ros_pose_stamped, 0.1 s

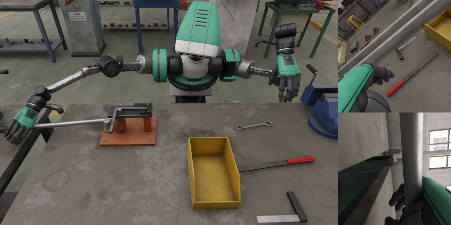R 636 -797 46, 46 -61 -64, 88 38 27, 19, tips 15 31 124, 21 65 125, 4 65 125, -12 65 122, -27 68 109. L 569 263 240, 0 0 -100, -100 -1 0, 96, tips 15 12 123, 21 -106 124, 4 -106 125, -13 -107 122, -28 -104 102. Camera 1269 -168 707, -77 1 -64, 1 100 0
right_pose: {position: {x: 0.6361, y: -0.7974, z: 0.0459}, orientation: {x: 0.544, y: 0.726, z: -0.118, w: 0.405}}
right_gripper: {position: 0.0188}
right_thumb: {thumb_x: 0.0149, thumb_y: 0.0313, thumb_z: 0.1243}
right_index: {index_x: 0.0214, index_y: 0.0651, index_z: 0.1251}
right_middle: {middle_x: 0.0042, middle_y: 0.0651, middle_z: 0.1253}
right_ring: {ring_x: -0.0124, ring_y: 0.0648, ring_z: 0.1217}
right_little: {little_x: -0.0274, little_y: 0.0678, little_z: 0.1092}
left_pose: {position: {x: 0.5687, y: 0.2629, z: 0.2397}, orientation: {x: -0.709, y: 0.705, z: -0.001, w: 0.001}}
left_gripper: {position: 0.0960}
left_thumb: {thumb_x: 0.0151, thumb_y: 0.0120, thumb_z: 0.1231}
left_index: {index_x: 0.0211, index_y: -0.1057, index_z: 0.1242}
left_middle: {middle_x: 0.0040, middle_y: -0.1062, middle_z: 0.1253}
left_ring: {ring_x: -0.0125, ring_y: -0.1069, ring_z: 0.1215}
left_little: {little_x: -0.0281, little_y: -0.1044, little_z: 0.1022}

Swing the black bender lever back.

right_pose: {position: {x: 0.6359, y: -0.7933, z: 0.0487}, orientation: {x: 0.561, y: 0.707, z: -0.150, w: 0.404}}
right_gripper: {position: 0.0009}
right_thumb: {thumb_x: 0.0156, thumb_y: 0.0387, thumb_z: 0.1232}
right_index: {index_x: 0.0214, index_y: 0.0643, index_z: 0.1251}
right_little: {little_x: -0.0270, little_y: 0.0670, little_z: 0.1092}
left_pose: {position: {x: 0.5710, y: 0.2650, z: 0.2379}, orientation: {x: -0.709, y: 0.705, z: -0.001, w: 0.000}}
